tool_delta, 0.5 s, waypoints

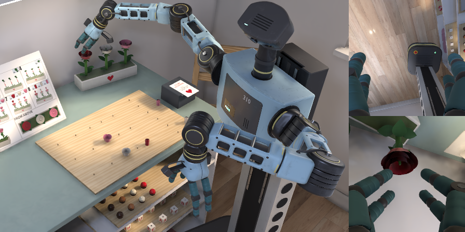R -321 1002 1776, -52 85 8, -30 -10 -95, 39, tips 19 -28 131, 19 27 132, -19 27 132, -19 -27 131. L 112 902 848, 0 100 0, -49 0 87, 112, tips 19 66 131, 19 -66 131, -19 -66 131, -19 66 131. Base. Camera 2012, 5 61 79, 100 -8 0

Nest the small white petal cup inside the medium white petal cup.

R611640432473506449499t500500500i500501500m500500500r500500500 L500500500500500500500 B500500500
